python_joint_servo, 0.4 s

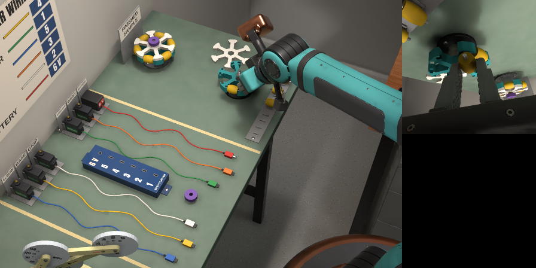R joints 12 -23 125 -3 43 4, 533 -109 84, 55 -15 -82, 26 97 -1, 20. Camera -41 738 1164, 41 -47 -78, -78 -63 -2
arm.servo_j([0.213, -0.395, 2.190, -0.046, 0.743, 0.067])
arm.gripper.move(0.020)

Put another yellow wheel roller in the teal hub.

arm.servo_j([0.054, -0.228, 2.062, -0.513, 0.886, 0.949])
arm.gripper.move(0.000)
